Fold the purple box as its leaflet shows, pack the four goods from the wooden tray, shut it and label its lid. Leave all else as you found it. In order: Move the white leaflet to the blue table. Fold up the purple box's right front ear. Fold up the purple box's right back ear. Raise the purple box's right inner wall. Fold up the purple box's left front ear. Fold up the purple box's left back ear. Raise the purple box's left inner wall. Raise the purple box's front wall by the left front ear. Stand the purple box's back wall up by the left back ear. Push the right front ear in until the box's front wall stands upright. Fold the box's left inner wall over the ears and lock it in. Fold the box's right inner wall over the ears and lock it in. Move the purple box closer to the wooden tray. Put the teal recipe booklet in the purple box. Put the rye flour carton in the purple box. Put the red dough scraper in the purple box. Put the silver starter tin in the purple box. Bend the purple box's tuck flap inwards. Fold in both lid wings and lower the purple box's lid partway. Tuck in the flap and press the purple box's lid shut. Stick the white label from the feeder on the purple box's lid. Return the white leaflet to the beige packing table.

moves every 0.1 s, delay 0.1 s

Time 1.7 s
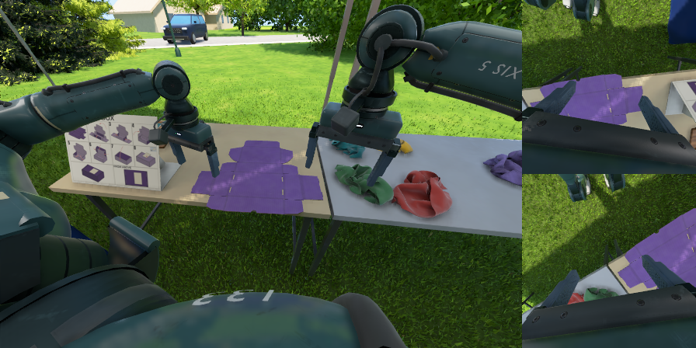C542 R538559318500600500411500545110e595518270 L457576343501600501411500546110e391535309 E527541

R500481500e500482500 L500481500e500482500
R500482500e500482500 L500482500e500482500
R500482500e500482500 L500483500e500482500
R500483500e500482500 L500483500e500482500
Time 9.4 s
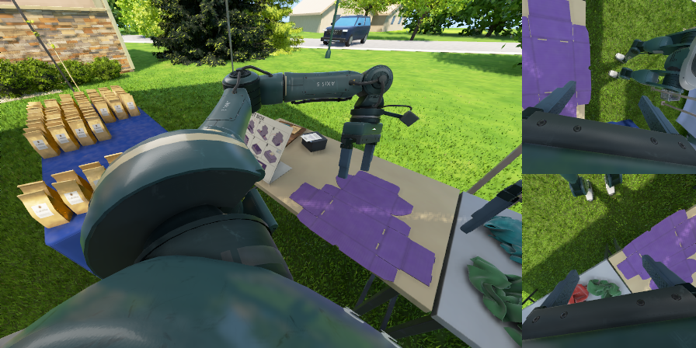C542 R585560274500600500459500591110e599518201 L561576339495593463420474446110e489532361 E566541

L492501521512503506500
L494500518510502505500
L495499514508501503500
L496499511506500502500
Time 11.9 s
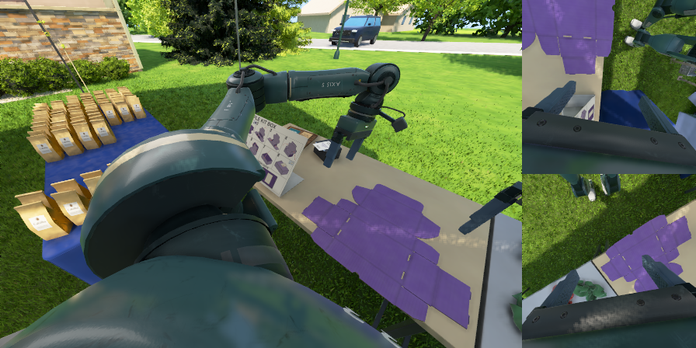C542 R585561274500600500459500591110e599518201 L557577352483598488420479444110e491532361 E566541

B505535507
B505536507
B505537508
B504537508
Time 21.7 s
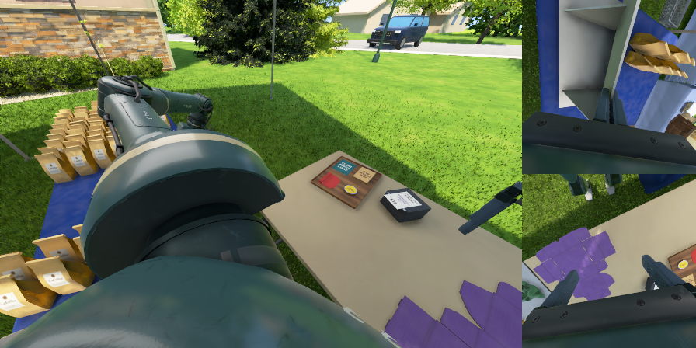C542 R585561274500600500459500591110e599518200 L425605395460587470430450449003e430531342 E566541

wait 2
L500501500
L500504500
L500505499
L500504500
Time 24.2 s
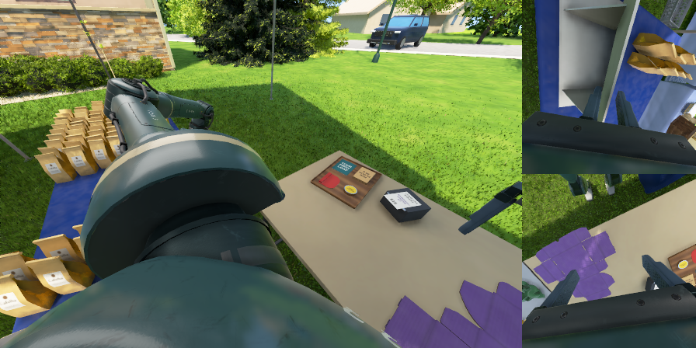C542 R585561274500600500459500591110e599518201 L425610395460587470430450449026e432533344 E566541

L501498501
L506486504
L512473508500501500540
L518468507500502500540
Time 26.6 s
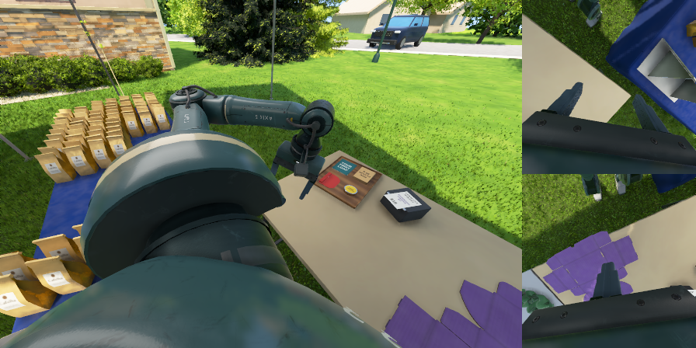C542 R588581244500600501459499591000e604530171 L520591336480598504416481551088e457541358 E566541

R502515478 L545505462498515496500e560520507
R502515478 L545506461497515495500
R502515478 L544506461497514495500
R502515477 L544506461497514496500e557507492
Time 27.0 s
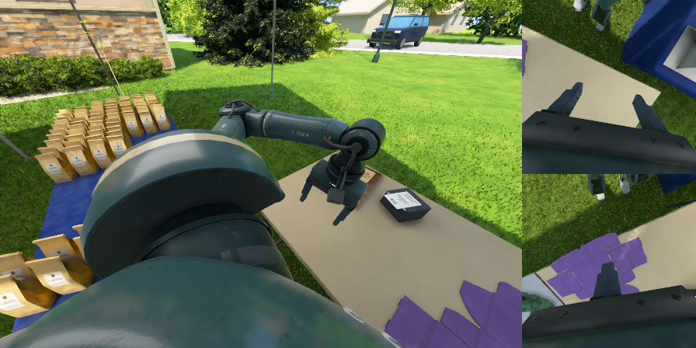C542 R589588234500600501459499591000e602534160 L539593318488599504429488569088e483550361 E566541

R502515477 L545506461498515495500e556498488
R502515477 L545505461498515495500e553500484
R502515477 L544506461497515495500
R503515478499500500500 L545506462497515495500
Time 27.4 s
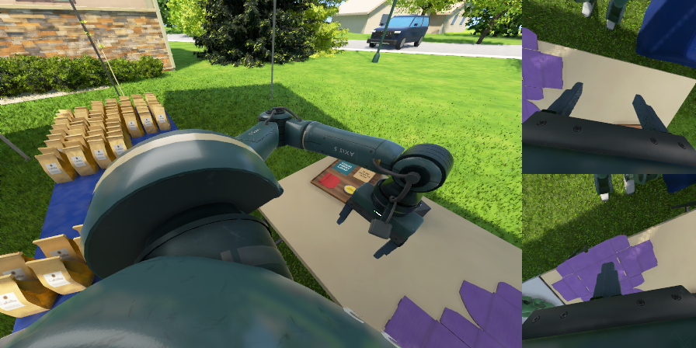C542 R590595224500600501459499591000e599537149 L559596301494600503446495584088e509552356 E566541

R502514480 L541505464498514496500
R501509487 L525503478499509497500
L509501493499503498500
hold
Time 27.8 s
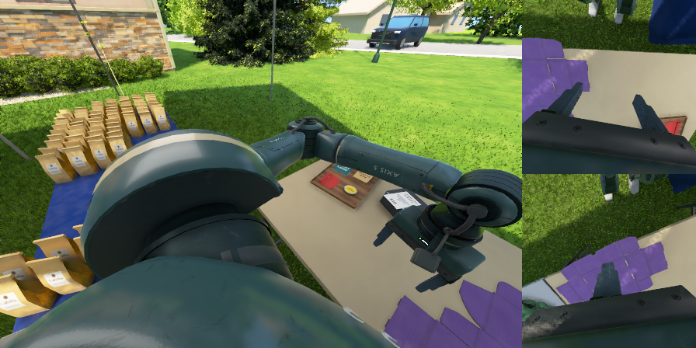C542 R591600217500600500459500591000e594540142 L573598289499600501460499592088e525554346 E566541

hold
hold
hold
B500499500
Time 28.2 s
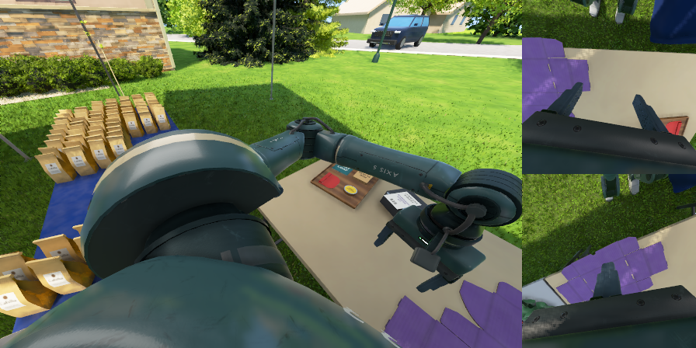C542 R591600217500600500459500591000e595540141 L573598289500600500460500592088e525555346 E566541

B500497501
B501493503
B502490504
B502486505
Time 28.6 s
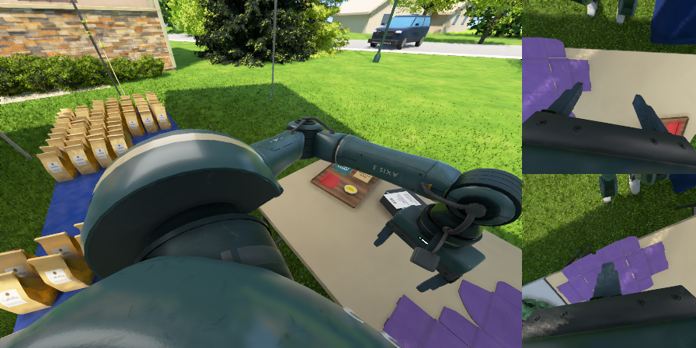C542 R591600216500600500459500591000e594540141 L573598289500600500460500592088e525555346 E566541

B503483507
B503480508
B504477509
B504474510
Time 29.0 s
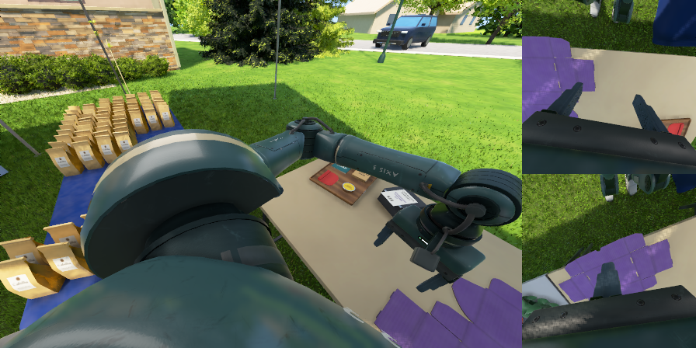C542 R591600216500600500459500591000e595540141 L573598289500600500460500592088e525555346 E566541

B505471511
B505469512
B505468512
B505466513
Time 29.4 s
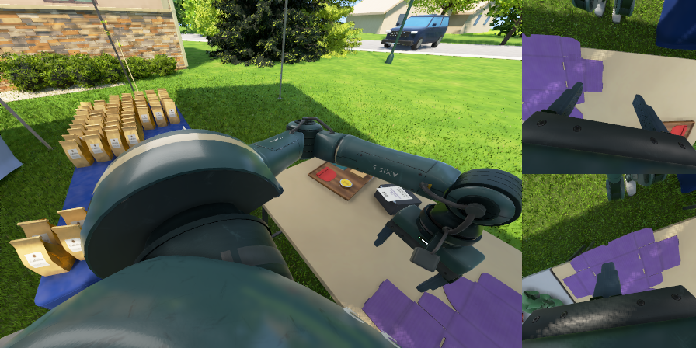C542 R591600217500600500459500591000e593540142 L573598289500600500460500592088e525555347 E566541

B506464514
B506463514
B506463514
B506462515
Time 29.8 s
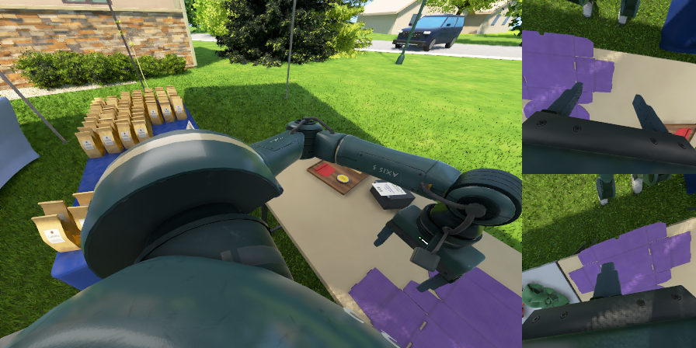C542 R591600217500600500459500591000e593540143 L573598289500600500460500592088e525555348 E566541

B507462515
B507462514
B506463514
B506464514
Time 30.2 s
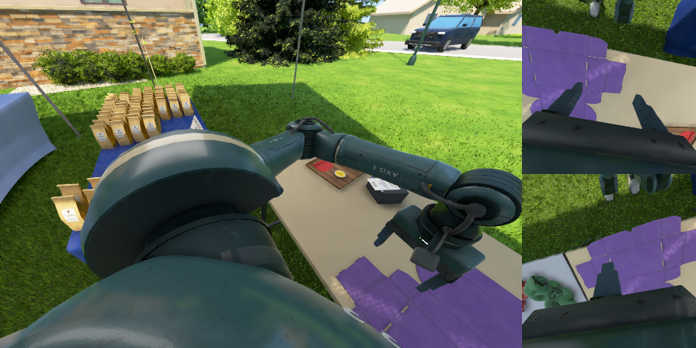C542 R591600217500600500459500591000e593540143 L573598289500600500460500592088e525555348 E566541

L499500500 B506465514
B505466513
B505468512
B505471511
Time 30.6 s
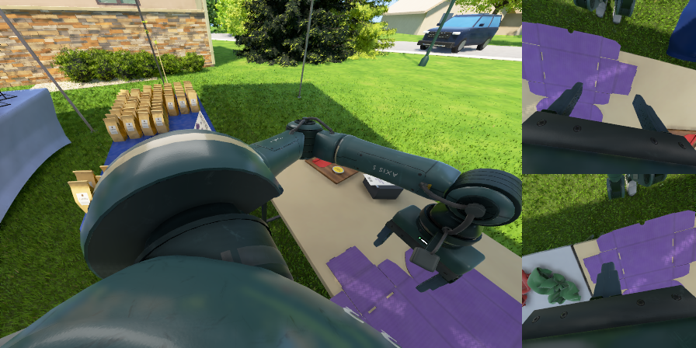C542 R591600217500600500459500591000e593540142 L573598289500600500460500592088e525555347 E566541

B504473511
B504475510
B504478509
B503481507
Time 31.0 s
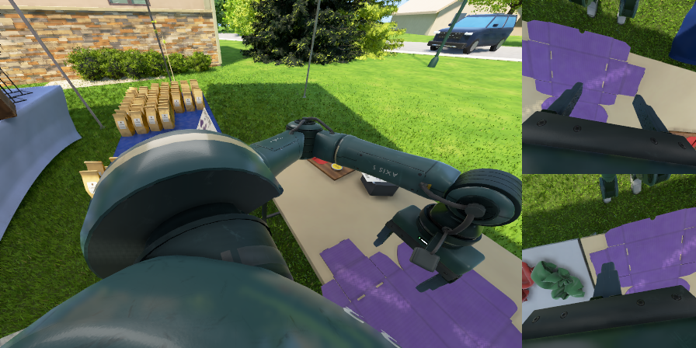C542 R591600217500600500459500591000e594540142 L573598289500600500460500592088e525555347 E566541

B502484506
B502488505
B501491503
B501494502
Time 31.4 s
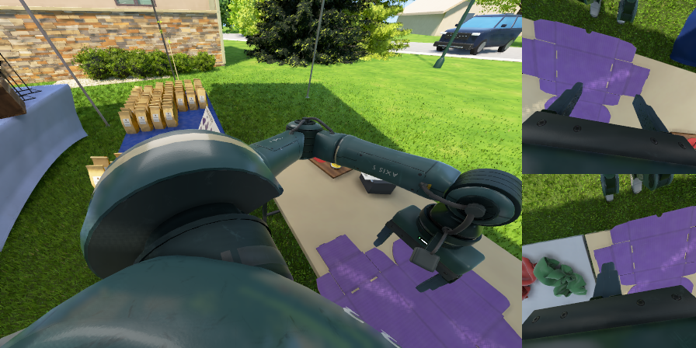C542 R591600217500600500459500591000e594540142 L573598289500600500460500592088e525555347 E566541

hold
hold
hold
R500502500 L500502500
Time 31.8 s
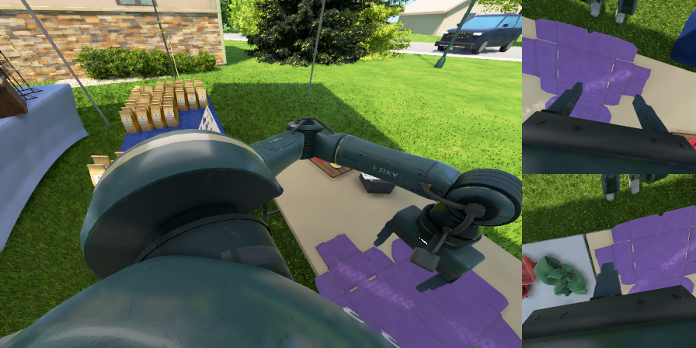C542 R591600216500600500459500591000e595540141 L573598289500600500460500592088e525555346 E566541

R500508500e500508500 L500508500e500508500
R500516500e500517500 L500516500e500517500
R500522500e500522500 L500523500e500522500
R500526500e500523500 L500526500e500523500
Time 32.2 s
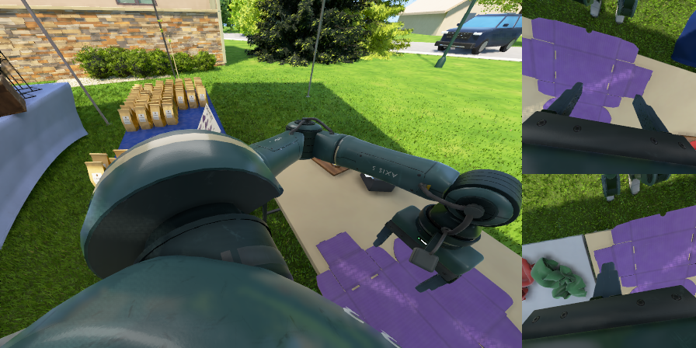C542 R591600217500600500459500591000e595539141 L573598289500600500460500592088e525554346 E566541

R500525500e500523500 L500525500e500523500
R500523500e500523500 L500523500e500523500
R500521500e500522500 L500521500e500522500
R500517500e500520500 L500516500e501519500
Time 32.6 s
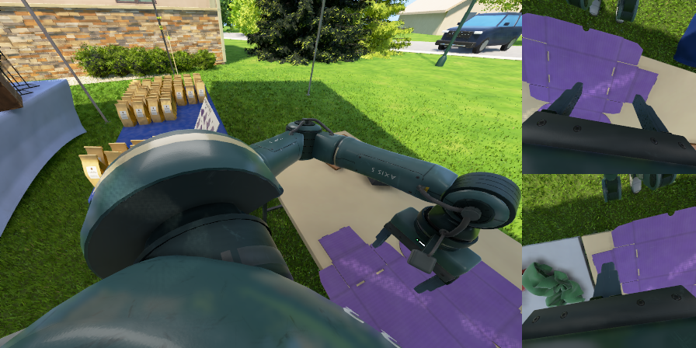C542 R591602217500600500459500591000e595539141 L573599289500600500460500592088e525554346 E566541

R500509500e500512500 L500508500e501512500
L500502500
hold
hold
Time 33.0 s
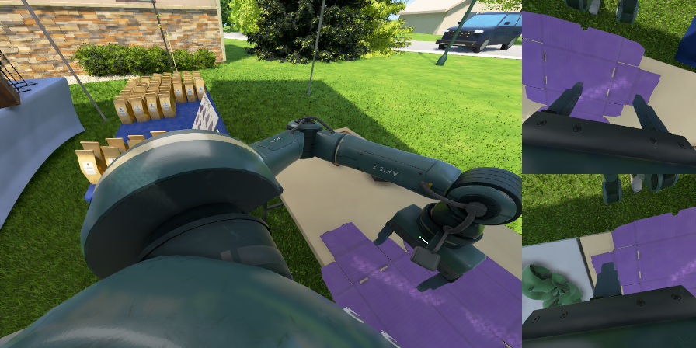C542 R591600217500600500459500591000e595540141 L573597289500600500460500592088e525554346 E566541

hold
hold
E491501
E469503
E438507
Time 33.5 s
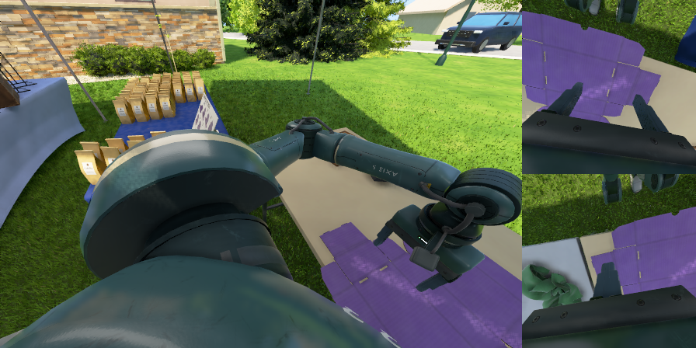C542 R591600217500600500458500591000e595540142 L572598289500600500460500591088e524554346 E565541

E406510
E379514
E362516
E357516
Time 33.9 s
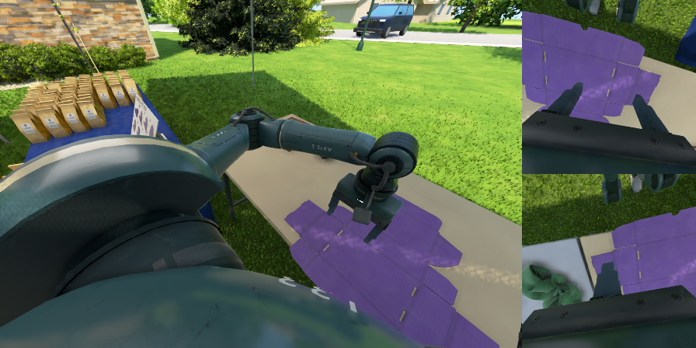C544 R589599250500600500430500571000e620539181 L548597311500600500431500572088e483554348 E545544

E364515
E384513
E413510
E448506
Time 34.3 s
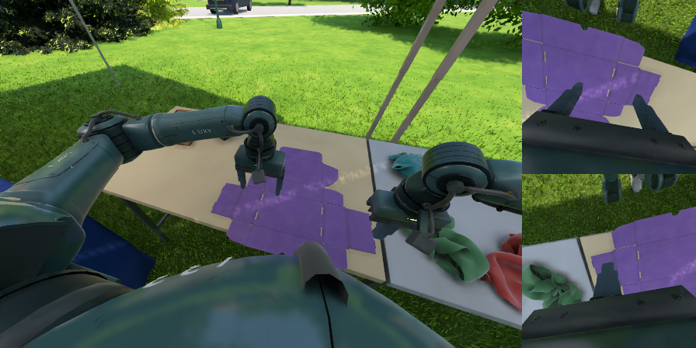C548 R559598301500600500401500514000e625538265 L489596325500600500401500515088e415552315 E508548

hold
hold
hold
hold
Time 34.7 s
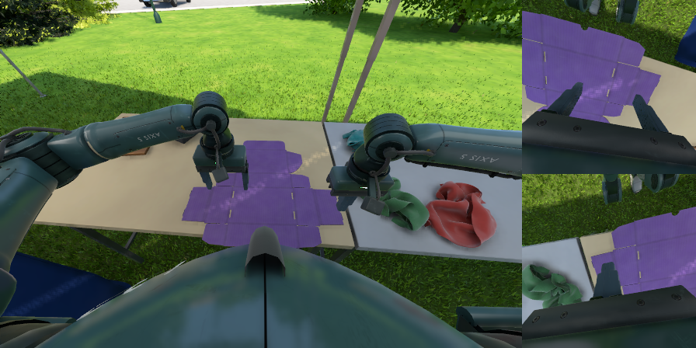C549 R550597309500600500400500501000e620537281 L477595323500600500400500502088e405552304 E501549

hold
hold
R501520499 L506521507
R502540497 L511543514
R502548497 L513551517
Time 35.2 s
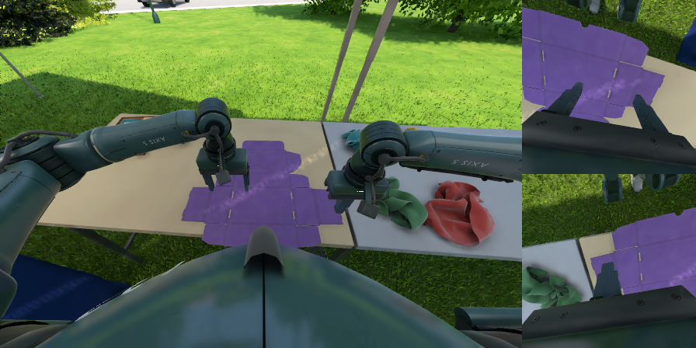C549 R550604309500600500400500501000e620539282 L478602325500600500400500502088e406554304 E501549

R502547497 L513549517
R502547496 L513549516501501500500
R502545496500501500500 L513548515
R501535497 L509538511
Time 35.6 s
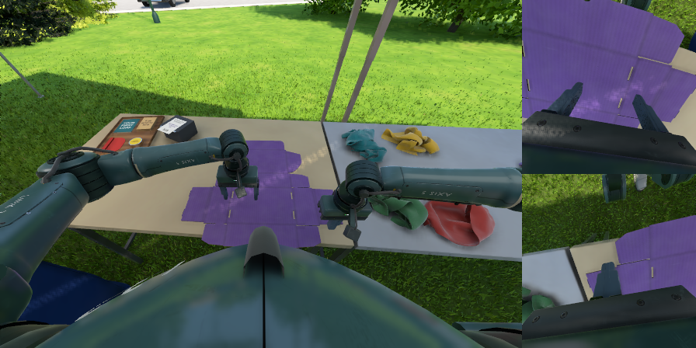C549 R550625307500600500400500501000e619548281 L484623332500600499400500503088e413563304 E501549

R500524499 L504527506
R500517500 L501520502
R500514500e498503502 L500517500
R500508499 L500510500
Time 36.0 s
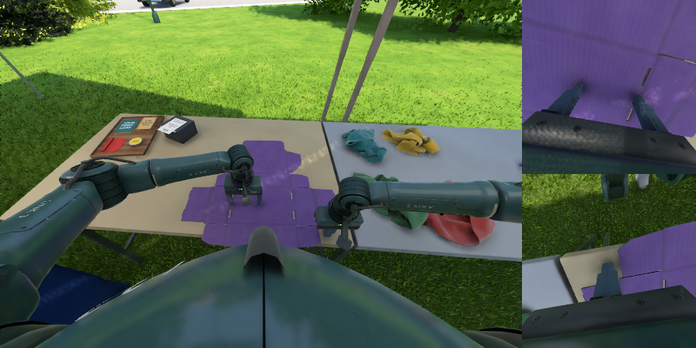C549 R550635306500600499400500502000e617554282 L486635334500600500400500503088e418568304 E501549

R500502501
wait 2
R500502500
R499504500
R499504500500501500500
